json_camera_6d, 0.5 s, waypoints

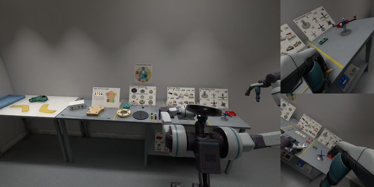R 1057 33 1246, -1 92 38, 6 -38 92, 119, tips 21 -13 152, 30 130 154, 6 130 155. L 799 368 1638, 8 93 35, -44 35 -83, 0, tips 24 -43 133, 27 -70 135, 8 -55 92. Base. Camera 949, 1 -93 -38
{"right": {"position": [1.057, 0.033, 1.246], "rotation": [-0.998, -0.036, 0.051, 0.061, -0.378, 0.924], "gripper": 0.119, "thumb": [0.021, -0.013, 0.152], "index": [0.030, 0.130, 0.154], "middle": [0.006, 0.130, 0.155]}, "left": {"position": [0.799, 0.368, 1.638], "rotation": [0.893, 0.084, -0.441, -0.442, 0.346, -0.828], "gripper": 0.000, "thumb": [0.024, -0.043, 0.133], "index": [0.027, -0.070, 0.135], "middle": [0.008, -0.055, 0.092]}, "base": [0.000, 0.000, 0.000]}

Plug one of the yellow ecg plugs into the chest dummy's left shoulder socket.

{"right": {"position": [1.058, 0.033, 1.247], "rotation": [-0.998, -0.036, 0.051, 0.061, -0.378, 0.924], "gripper": 0.119, "thumb": [0.021, -0.013, 0.152], "index": [0.030, 0.130, 0.154], "middle": [0.006, 0.130, 0.155]}, "left": {"position": [0.799, 0.373, 1.639], "rotation": [0.893, 0.081, -0.442, -0.442, 0.332, -0.833], "gripper": 0.000, "thumb": [0.025, -0.049, 0.131], "index": [0.028, -0.065, 0.134], "middle": [0.009, -0.055, 0.085]}, "base": [0.000, 0.000, 0.000]}
